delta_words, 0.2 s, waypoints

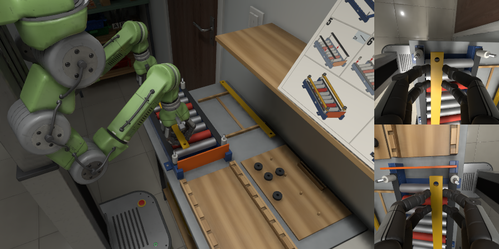R -53 671 661, 13 99 5, -91 14 -38, 19, tips 18 -17 146, 18 18 146, -18 17 146, -18 -17 146. L -177 671 962, 13 99 5, 92 -14 38, 19, tips 18 17 146, 18 -18 146, -18 -18 147, -18 17 146. Base. Camera 799, -3 68 73, 100 5 0

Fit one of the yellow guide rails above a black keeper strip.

R left 16 down 2 near 7 tipnear 1 tipleft 1 close 15t500513495i500480491m500481492r500518493 L left 16 down 3 near 7 tipleft 1 close 15t500486495i500519492m500521491r500481493 B500500500
